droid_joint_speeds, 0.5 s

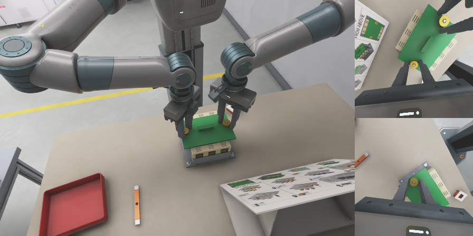R joints 86 45 -104 125 -103 78 46, 474 -203 118, 0 -1 -100, -59 81 0, 36. L joints 88 9 -105 104 -96 75 -143, 500 -54 117, 0 0 -100, -86 -52 0, 36. Torso joints 825. Base. Camera 851 -314 676, -61 15 -78, 34 94 -9

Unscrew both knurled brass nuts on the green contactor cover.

[0.00, 0.01, 0.00, -0.01, 0.01, -0.01, -0.01, 0.87, 0.00, 0.00, 0.00, -0.01, 0.00, 0.00, -0.01, 0.87, 0.000, 0.000, 0.000, 0.000]
